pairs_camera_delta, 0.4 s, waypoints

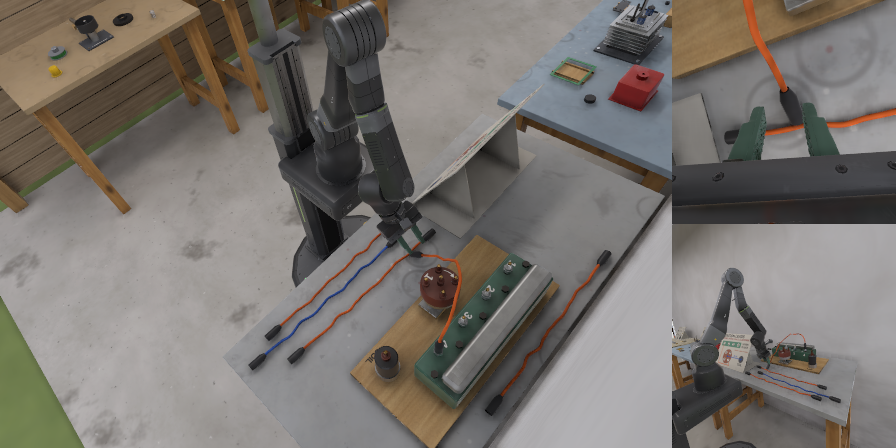R 219 57 1226, 52 65 55, -76 65 -5, 35. Base. Camera 1976, -14 -58 -80

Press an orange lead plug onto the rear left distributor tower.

position x=+13 y=+28 z=+28 rotation rx=+2.7 ry=-20.8 rz=-3.5 | base forward=+0 left=+0 turn_left=+0.0
